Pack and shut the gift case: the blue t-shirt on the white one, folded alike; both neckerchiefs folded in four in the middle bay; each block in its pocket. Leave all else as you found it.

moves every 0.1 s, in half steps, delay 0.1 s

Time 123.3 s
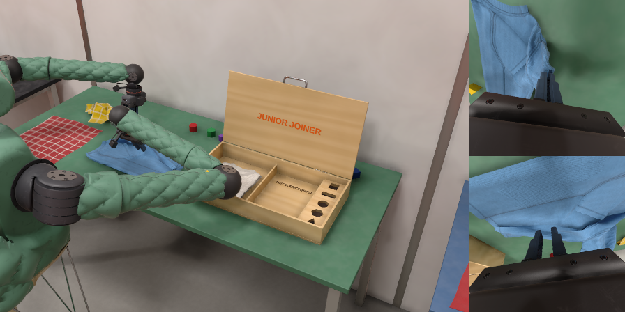C535 R407775667521590537413500549018e494746571 L390771716492599485548517586003e271700700

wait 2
Re501492503
Re507470504
Re514448504
Re512438508
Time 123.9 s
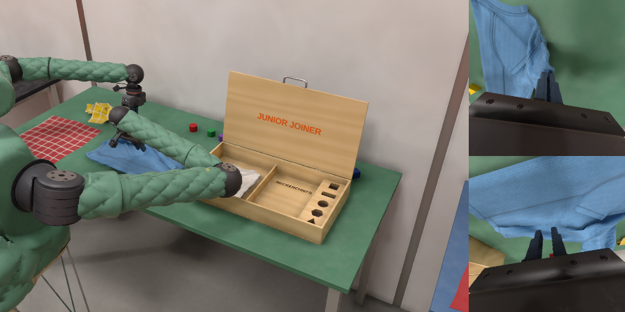C535 R407775667521590537413500549018e495739572 L391771716492599485548517586003e271700700

Re509438508
Re510436507
Re508438506
Re506440506
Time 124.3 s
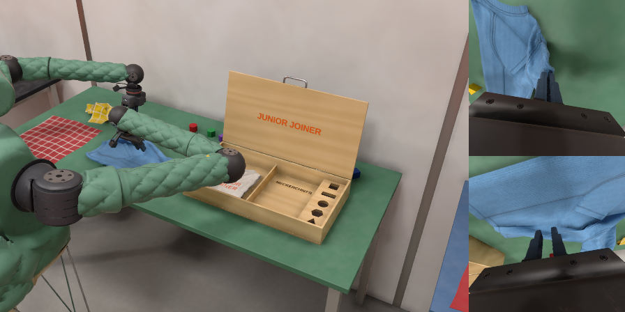C535 R407775667521590537413500549018e498724573 L390771716492599485548517586003e271701700

R499496497e502442508
Re498444511
hold
hold
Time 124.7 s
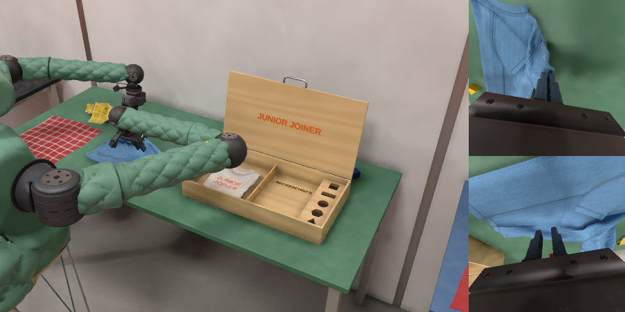C535 R407775667521590537413500549018e498713575 L390771716492599485548517586003e271701700

hold
R492498504499500502540e492500512
R481498514497500501540
R467498524497500501540
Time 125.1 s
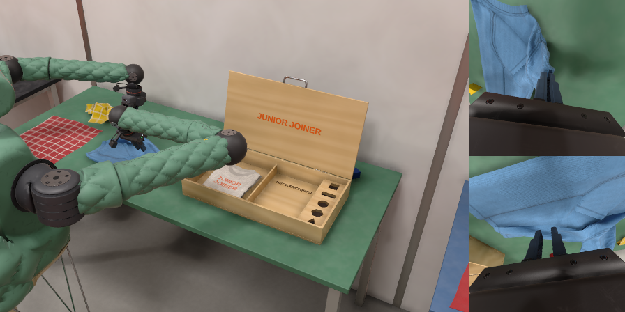C535 R406775668520591537413500549019e496712577 L391771716492599485548517586003e271700700

R457500532499500502540
R454500537499500502540
R451500537497500501500e456510555
R450502539496500502500e454508556
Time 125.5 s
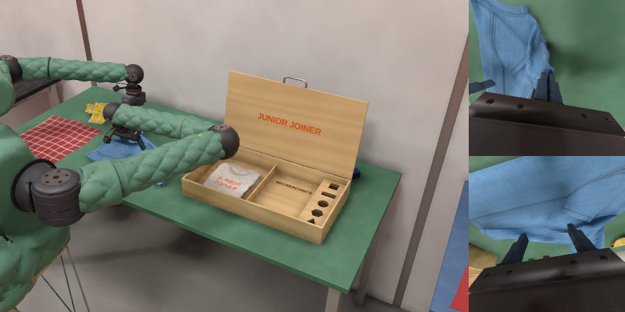C535 R397776675520592535413500549090e488714588 L390771716492599485548517586003e271700700

R450504539e453512553
R453508538498500503500e457514546
R450508539496500502500e455516547
R452514536496500502500e454522544
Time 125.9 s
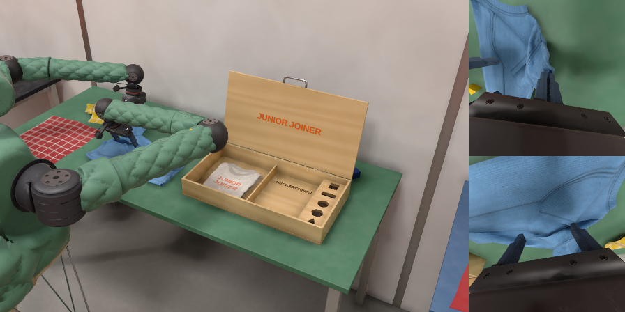C535 R386778684518593532413500549090e479715598 L390771716492599485548517586003e271700700

R455522535496500502500e454528541
R463534531e458532535
R468542527e462538528
R479546517e475538517
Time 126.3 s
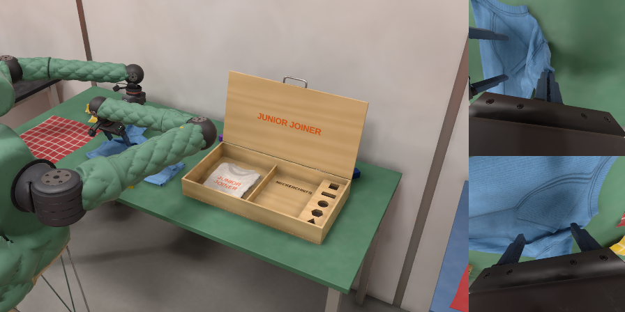C535 R377784692517594529413501549090e470720606 L390771716492599485548517586003e271700700

R486544507e481534511
R493534503e489526505
R496520499e494520501
R499510497e498514499
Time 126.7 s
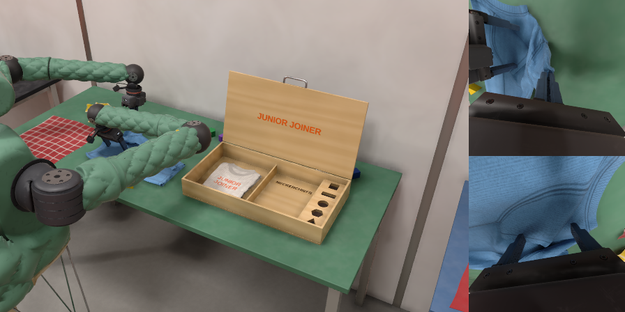C535 R374793694517594530413501549090e467724607 L391771716492599485548517586003e271700700

hold
hold
hold
hold
R499502497501500503500 L504498501
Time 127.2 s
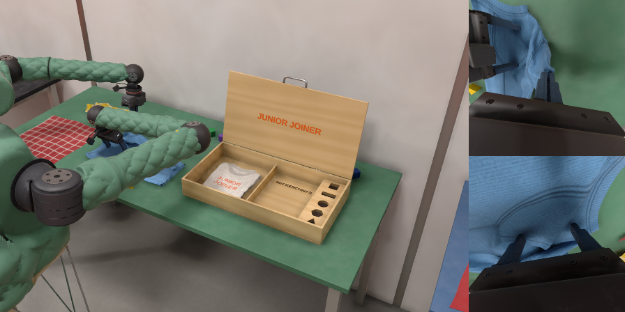C535 R374793694518594530413501549090e467724607 L390771716492599485548517586003e271700700

L507500504
L510504507
L511506509
R499504497 L513508513
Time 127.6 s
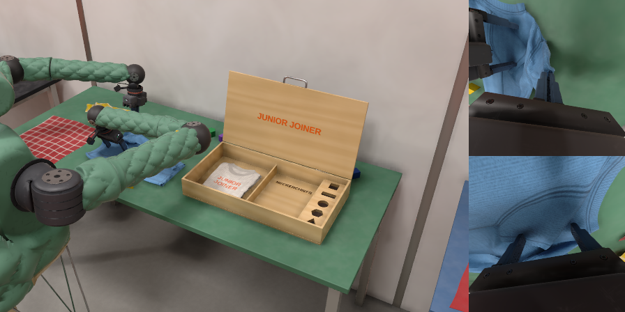C535 R374793694517594530413501549090e467724607 L392772717492598485548517586003e274701700

L514508514
L514508514e535512502
L514508514e533506500
R499506497 L514506512e529508500
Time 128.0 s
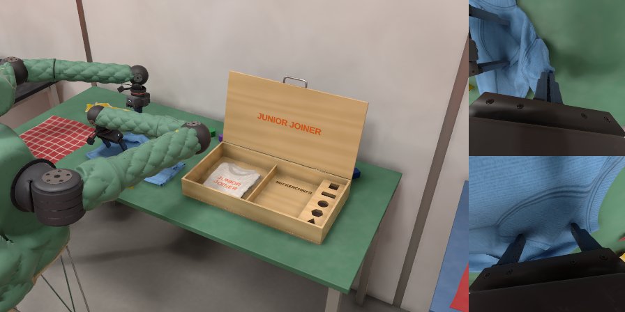C535 R374793694518594530413501549090e467725607 L395775721492598485548518586003e278702701

L511504509
L508502506
L505502503
L503498502
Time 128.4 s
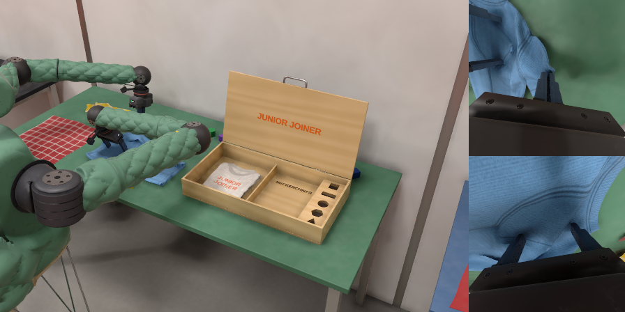C535 R374793694518594530413501549090e467725607 L397776724492598485548517586003e280703701

hold
hold
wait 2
L503500499
L503502502
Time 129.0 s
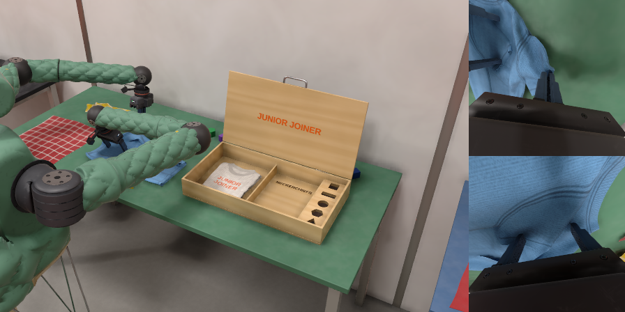C535 R374793694518594530413501549090e467725607 L397777724492599485548517586003e280703701

L506506506
L506508509
L508510510
L508510510
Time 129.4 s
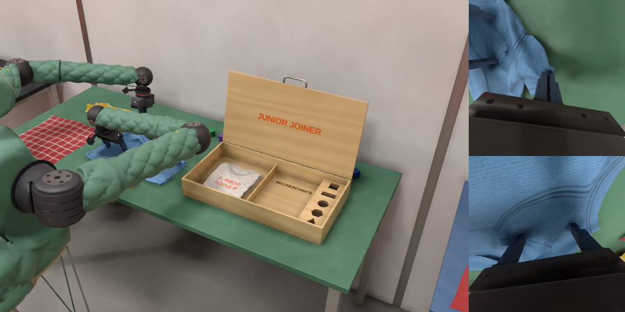C535 R374793694518594530413501549090e467725607 L398779726492598485548517586003e282704701

L507508504
L503504502
hold
hold
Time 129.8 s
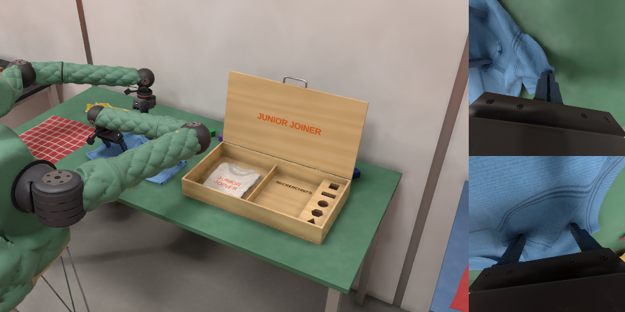C535 R374793694518594530413501549090e467725607 L399781727492598485548517586003e283705701

L501496498
hold
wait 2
R501488496
R500470493
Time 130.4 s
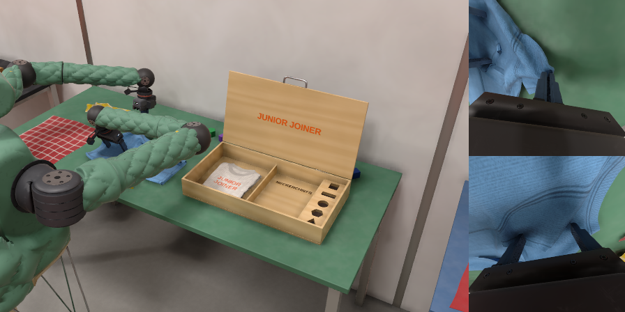C535 R374793694518594530413501549090e467724607 L399781727492598485548517586003e283705701

R502446489e507476497
R507428483499500502500
R527428470496500502500
R549442455492500504500
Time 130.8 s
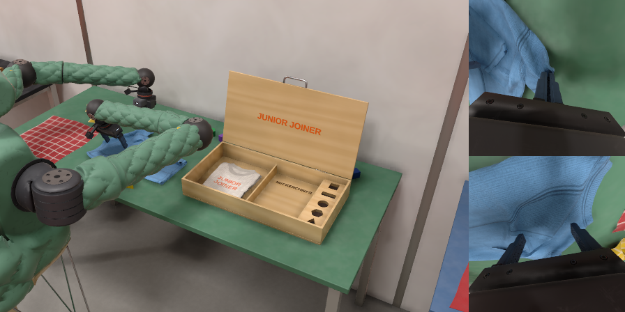C535 R375782692517594529413500549090e471717605 L399781728492599485548517586003e283705701

R564452451492500504500e554484452
R567462449495500504500e554484447
R569466447495500504500e555486443
R569470447493500503500
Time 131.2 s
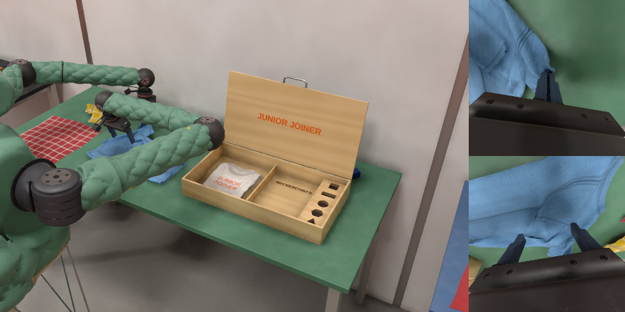C535 R388773682514596525413500549090e484713593 L400781727492599485548517586003e283705701

R571470447493500503500
R570474445493500503500
R571478447493500503500
R571480447e546494430
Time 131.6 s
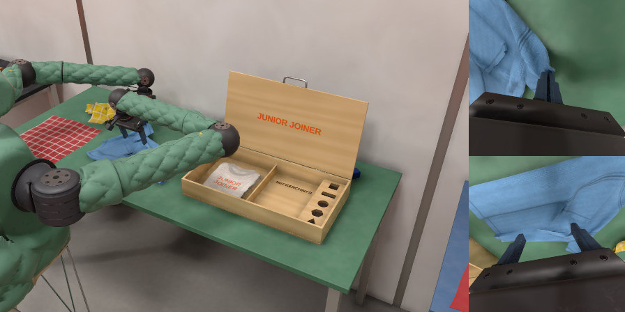C535 R406767669511597520413500548090e496711577 L399781727492599485548517586003e283705701

R572482445496500502500e543494428
R572482445495500504500e542496425
R566486450493500503500
R556488458
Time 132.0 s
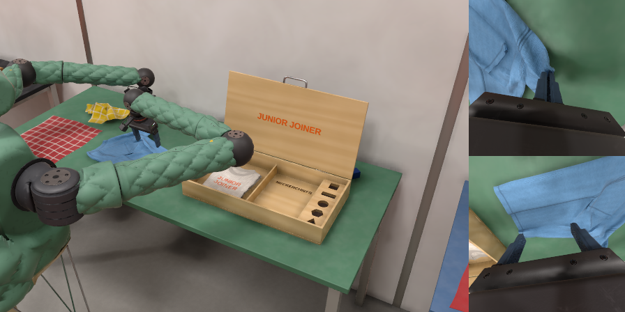C535 R421764658509598517412500548090e506709561 L399781727492599485548517586003e283706701

R543486468497500501500
R530494477
R515496488
hold
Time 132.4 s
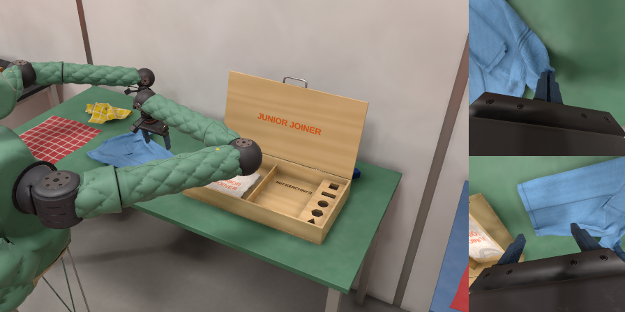C535 R428762654509598516412500548090e509708553 L400781727492599485548517586003e283706701

R498498499
hold
L499496497
L498486496
L496476492501500498500
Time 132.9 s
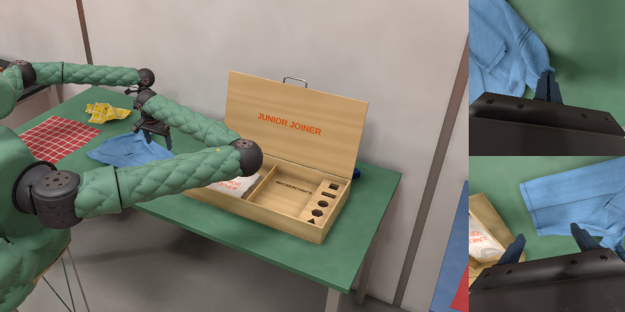C535 R428762654509598515412500548090e509708553 L400780727492599485548517586003e283705701

L490464486504500498500
L484458480507500497500
L480454475507500497500
L479456470505500496500
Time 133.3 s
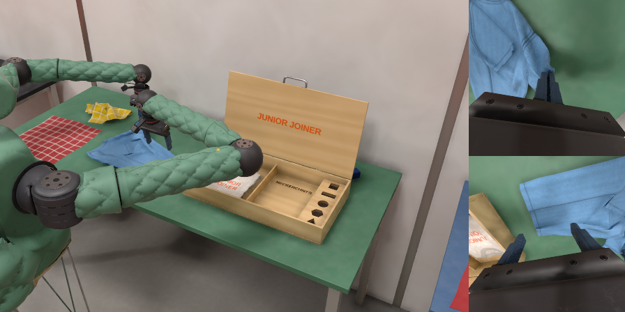C535 R428762654509598515412500548090e509708553 L396771723494599490548512587003e277702701

L477460466508500496500e475480498
L477464463512500493500
L476464460512500493500
L474468459512500493500
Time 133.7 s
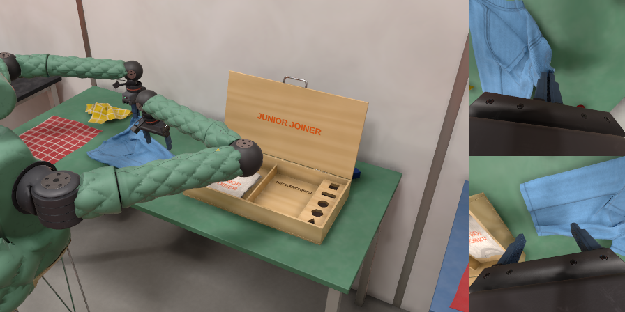C535 R428762654509598515412500548090e509709553 L391764715499600498549502587003e268697700

L473474458512500493500
L472480455512500493500
L470486454513500492500e467498495
L472492452516500491500e470496495
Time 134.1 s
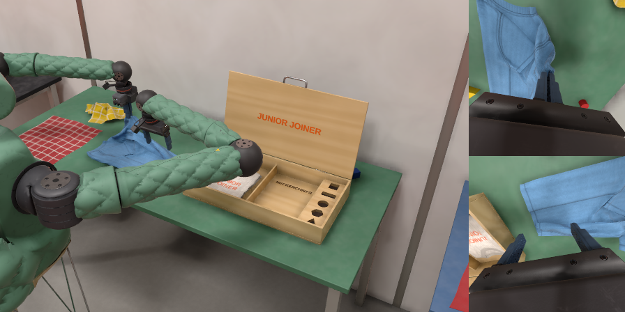C535 R428762654509598515412500548090e509709553 L386761707504600506549493587003e258695698

L473500453516500491500e470500495
L473508453516500491500
L475512455513500492500
L475516455514500493500
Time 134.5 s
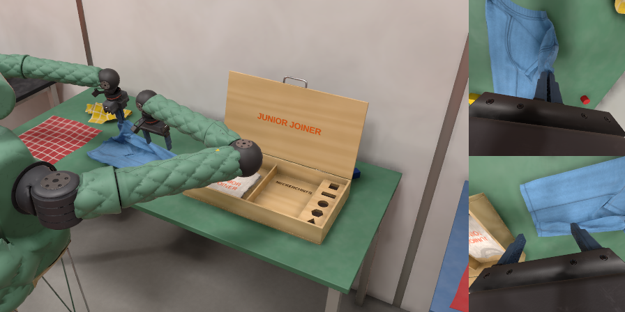C535 R428762654509598515412500548090e509709553 L380763696511598519547478585003e249695696

L475520457516500491500
L475522457517500489500
L479526460516500491500
L481532463514500493500e496518499
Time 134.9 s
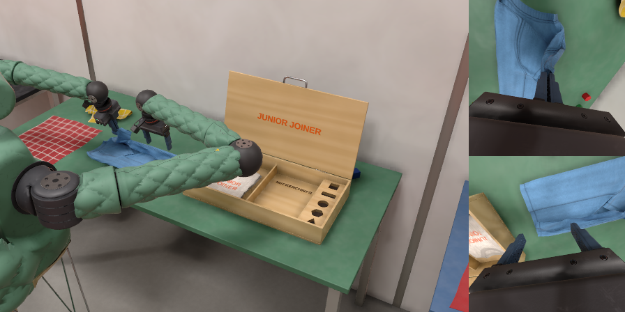C535 R428762654509598515412500548090e509709553 L375769688517594530546465582003e243698695

L482538466513500494500e497520501
L484540470512500493500e497526501
L486544474512500493500
L487544477512500493500
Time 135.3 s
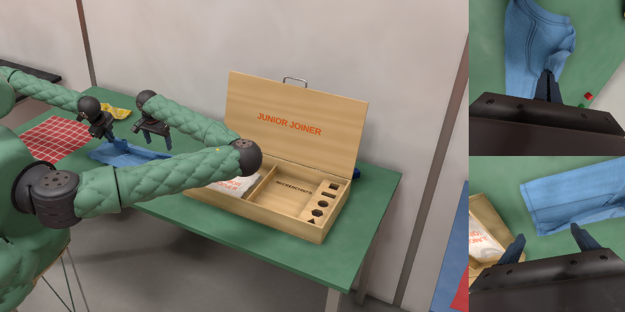C535 R428762654509598515412500548090e509708553 L372777683521590538544457579003e241703695

L489544481509500494500
L493538486508500496500
L497528491
L498520492504500498500
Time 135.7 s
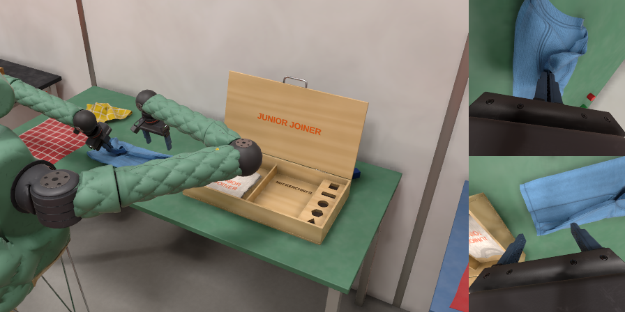C535 R428762654509598515412500548090e509708553 L370786680524587543542451576003e241709695

L501508496
hold
hold
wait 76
L501510503
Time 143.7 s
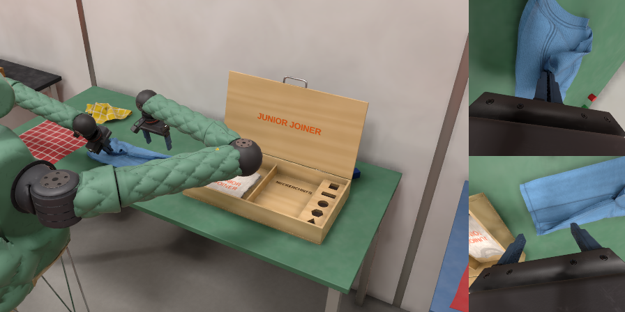C535 R428762654509598515412500548090e509708553 L370787679525587543542450576003e241710695

L501520506e511510502
L501514503e511506502
hold
L501498498
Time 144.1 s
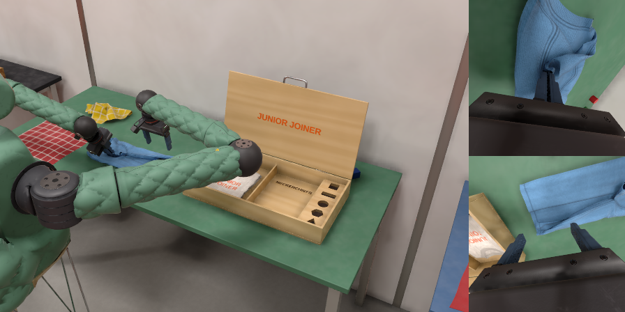C535 R428762654509598515412500548090e509709553 L370790681525587543542450576003e241711695

hold
L499498497
hold
hold
L501498498500500500515
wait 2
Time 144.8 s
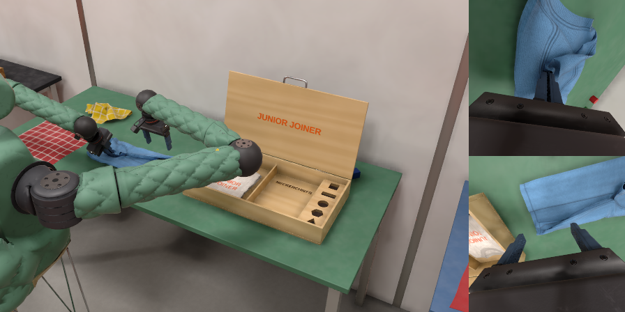C535 R428762654509598515412500548090e509709553 L370790681525587543542450576003e241711695

hold
hold
hold
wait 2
L493496488
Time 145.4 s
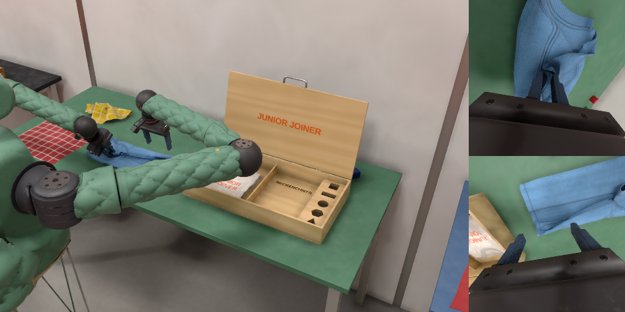C535 R428762654509598515412500548090e509709553 L370790681525587543542450576018e241711695

L487494477
L480488465
L476480460
L478466461
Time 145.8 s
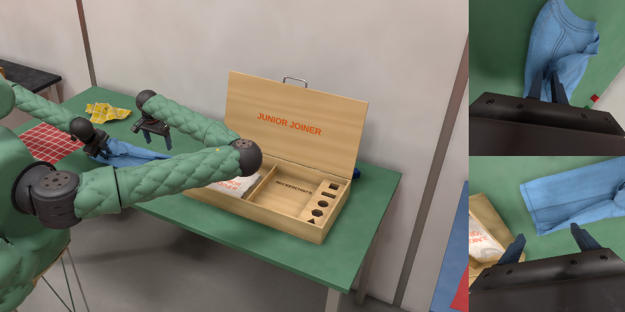C535 R428762654509598515412500548090e509709553 L366788674525587543542450576018e239711694

L480454468501502503500e496478499
L490448479497508508500e498462499
L500446493492514512500
L508446503490518515500
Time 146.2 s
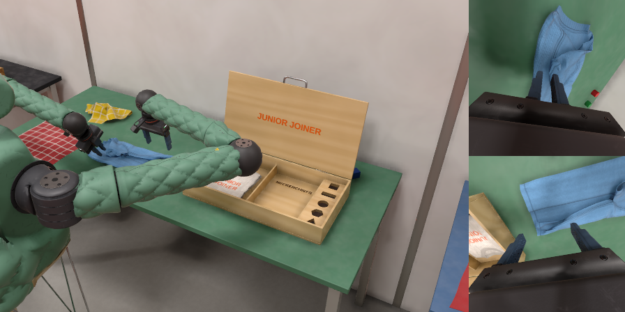C535 R428762654509598515412500548090e509708553 L364777670522589539550455574018e237704694

L510442507489518517500
L511446509491516513500
L511452509493512510500
L507462507496508507500
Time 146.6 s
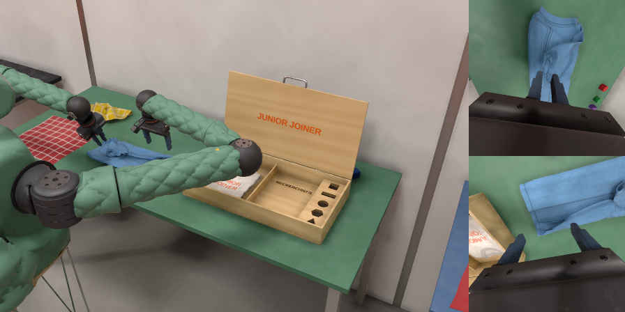C535 R428762654509598515412500548090e509708553 L366768672518593531561464571018e238696693

L505474503497506505500
L502486501
hold
hold
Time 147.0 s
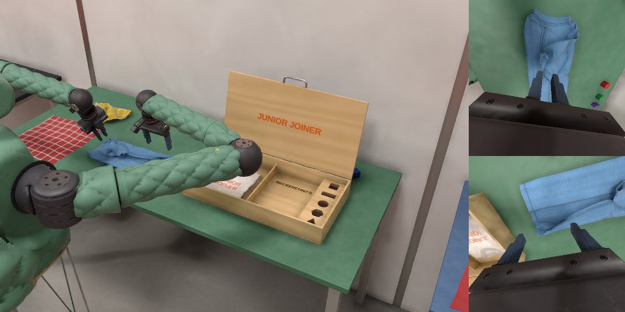C535 R428762654509598515412500548090e509708553 L367764673517594529563467570018e238695693

hold
R499498494500500500494 L509492508499504502522
R498498489 L519488522497512505500e517490504
R496500485 L529482536494518508500
R495500482502500501494 L537478541491522511500
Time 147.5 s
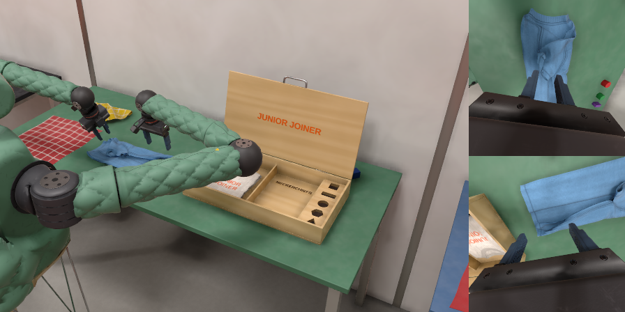C535 R428762652509598515412500548084e509709552 L369763677516595527568470566040e240692694

R494500479503500499500 L543478543491524511500
R494500479501500498494 L547480545491526511500
R493500481 L549482542490528512500e561492514
R495502482503500499494 L548486536490528512500e561494514
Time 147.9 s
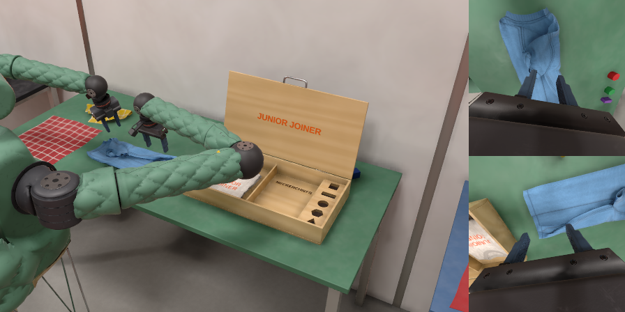C535 R426763649509598516412500548072e510709551 L380759688511598515583483552040e249690696

R495502482 L547488526489528509500e564496511
R495502482501500498494 L546490521489528509500
R494500484 L542490516490528512500
R496502485502500501494 L539492509490528512500
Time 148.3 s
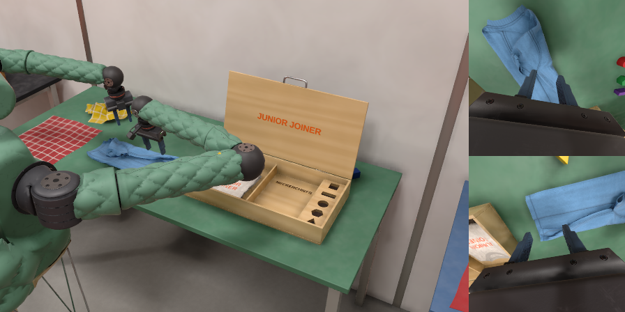C535 R425764645510598518412501548060e511710549 L390757694505600504594494534040e262689698

R497502486502500501500 L539496499492528509500
R497502486501500498494 L536498493491528506500
R496502488501500498500 L538500487491530503500
R498504489503500499494 L544504481489530502500e562512505
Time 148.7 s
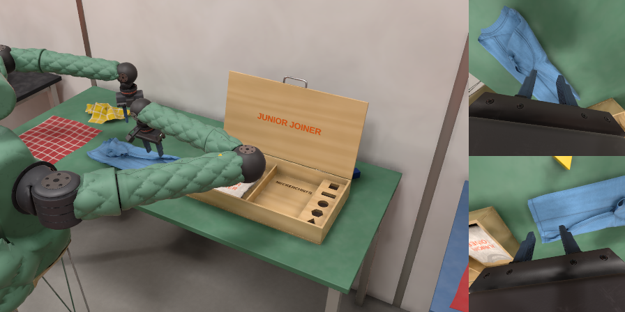C535 R425765643510598518412500548048e511711547 L398757693499600496599501514040e272690699

R499504490 L552508477490532501500
R498504489 L558508471492532502500
R497504491 L564512465490530501500
R497504491501500498500 L568516463490530501500
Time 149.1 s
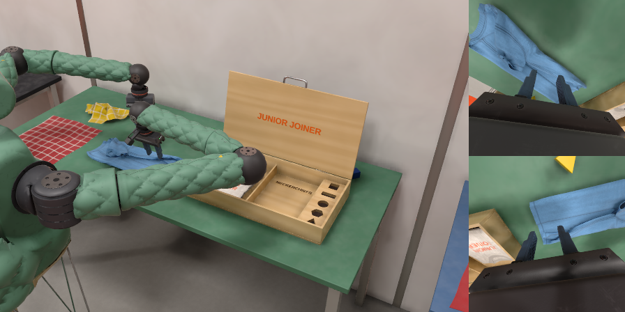C535 R425767641511598519412500548042e512711546 L411760687497599489599502490040e287693700

R497506491 L569518461490530501500e595526494
R497506491501500498497 L573518455490530501500e603524489
R500504493 L573518455492528502500e598528486
R499504494503500499500 L574522453492528502500e599532481
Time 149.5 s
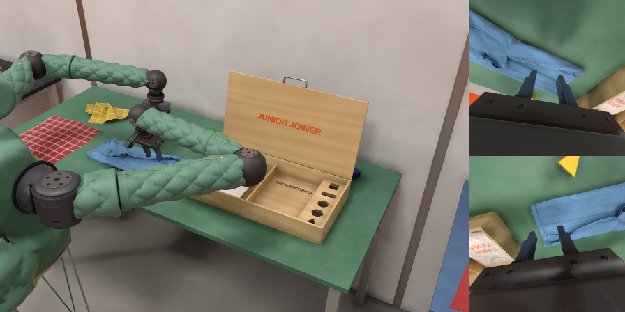C535 R425768639511597520412500548039e512712545 L427764679492598483595502468040e306697698

R499504494e501506498 L565520457493524500500e589532482
R498502496 L554518462493520500500e577532481
R497498498 L540510472494516498500e559522484
R495502497 L525510480496510499500e545520487
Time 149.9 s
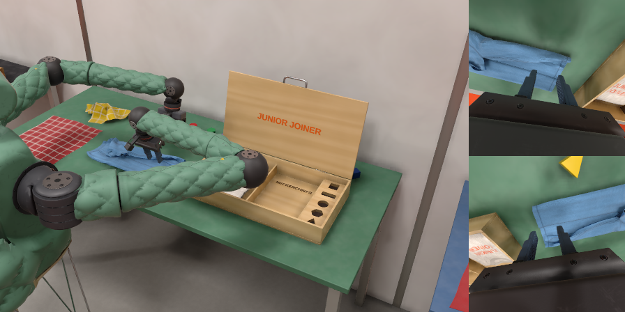C535 R425769639511597521412500548039e512713544 L439768672488597479589501455040e320701695

L511502491498506499500e529518493
L502498497
hold
hold
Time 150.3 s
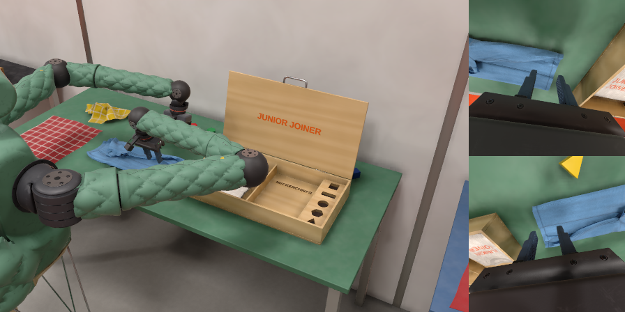C535 R425770638512597521412500548039e512712544 L441770670488597479587500451040e322702694

hold
hold
L497496501
R496496499 L494494501
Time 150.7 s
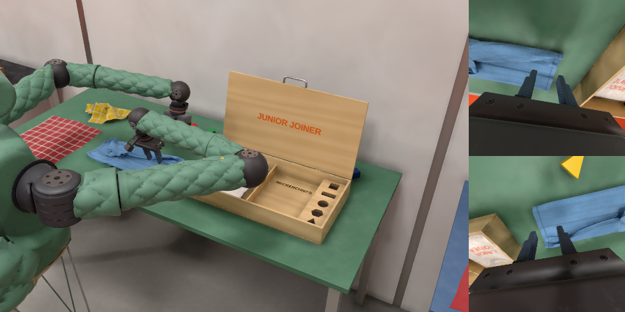C535 R425770638511597521412500548039e513712544 L441770670488597479587500451040e322702694

hold
hold
hold
R498506499500500500506 L499508497500500500505
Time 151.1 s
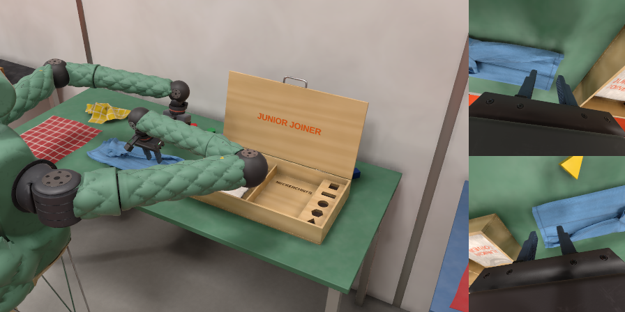C535 R425770639511597521412500548039e512712544 L441769670488597479587500451040e322702694

R500516500 L499518494
R500528500 L498530492
R500538500 L498538489
R502546501 L499544487
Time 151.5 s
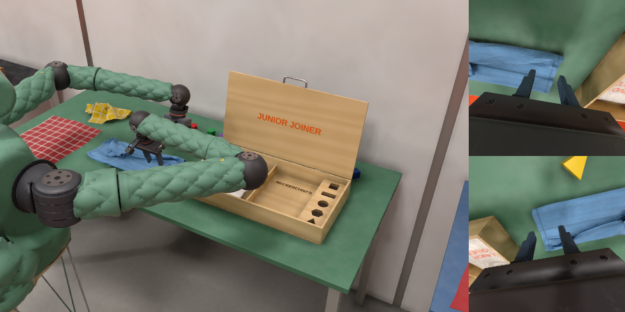C535 R425776639511597521412500548045e512715544 L441776669488597479587500451045e323706694

R503548499 L501546488e516528494
R503550499 L499550490
R500548500e496526502 L498548492
R498544499e494522506 L498544496
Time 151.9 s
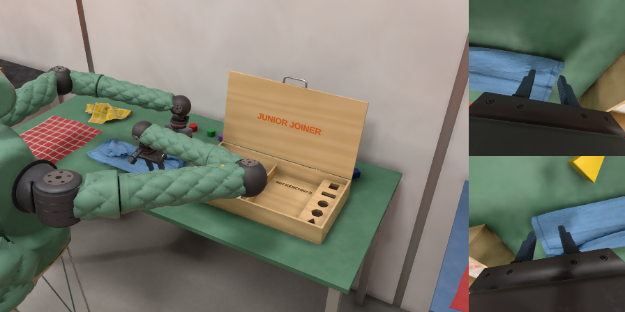C535 R426788639511597521412500548045e512721543 L442788667488597479587500451045e324711693

R498538499 L497538498
R498528499 L497528498
R498518499 L498516499
R497508498 L498506499
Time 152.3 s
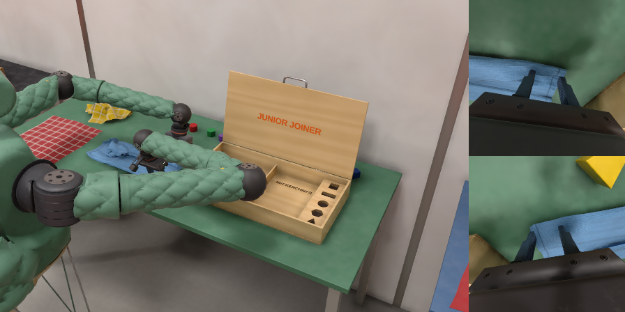C535 R426793639511597521412500548045e512724543 L442793667488597479587500451045e325715693

hold
hold
hold
hold
R494504501500500500497 L496504499500500500497
